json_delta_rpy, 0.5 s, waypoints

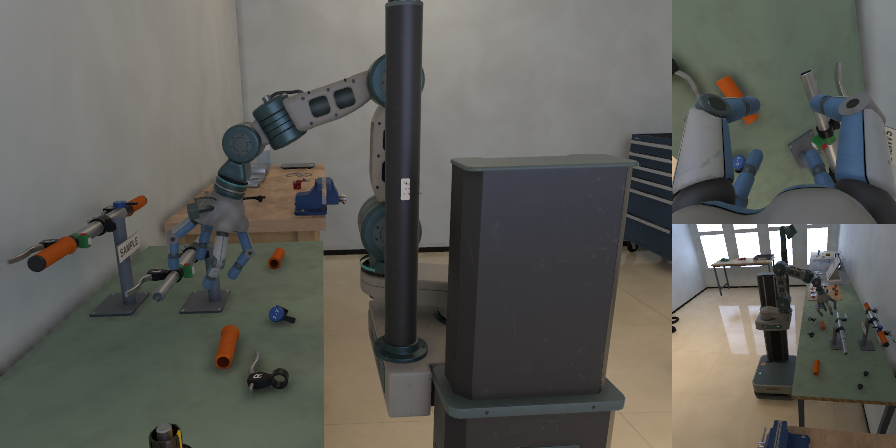R 141 516 170, 6 37 -93, 94 30 18, 95, tips 0 -54 158, 58 0 158, 0 60 158, -58 0 158. Base. Camera -796 296 496, 97 -4 -26, -5 -100 -2

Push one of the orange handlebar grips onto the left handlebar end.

{"arm": {"position": {"x": -40.6, "y": -49.8, "z": -83.9}, "rotation": {"roll": -10.1, "pitch": -3.4, "yaw": 24.3}, "grip": 0.45, "thumb": {"thumb_x": 0.0, "thumb_y": 6.6, "thumb_z": -0.5}, "index": {"index_x": -11.4, "index_y": 0.0, "index_z": -1.0}, "middle": {"middle_x": 0.0, "middle_y": -13.8, "middle_z": -1.0}, "ring": {"ring_x": 11.4, "ring_y": 0.0, "ring_z": -1.0}}, "base": {"forward": 0.1, "left": 0.0, "turn_left": 0.0}}
